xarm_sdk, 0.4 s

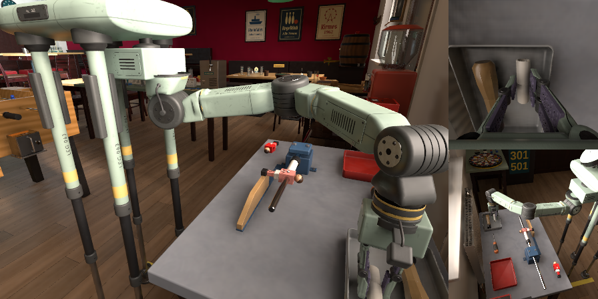R 799 -246 805, 0 0 -100, -100 1 0, 21. Base. Camera 700 -639 1177, -39 85 -36, 91 41 -1
arm.set_servo_cartesian([799.2, -245.9, 804.5, -180.0, 0.1, -90.8])
arm.set_gripper_position(152)
base.move(0.0, 0.0, 0.0)

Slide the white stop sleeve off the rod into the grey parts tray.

arm.set_servo_cartesian([799.1, -245.8, 804.4, -179.9, 0.0, -90.8])
arm.set_gripper_position(253)
